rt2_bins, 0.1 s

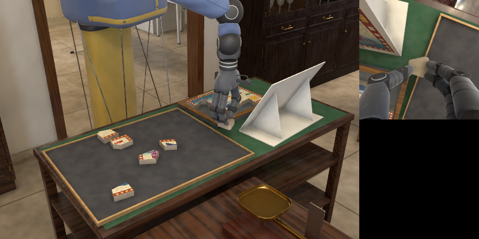R 847 -436 84, 0 0 -100, -9 -100 0, 25, tips 0 -24 177, 15 25 178, -15 23 178. Camera 1423 -1535 710, -51 73 -46, 82 57 -2

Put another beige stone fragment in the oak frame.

0 129 111 129 128 128 123 237 128 128 128 128 128 128 128 128 128
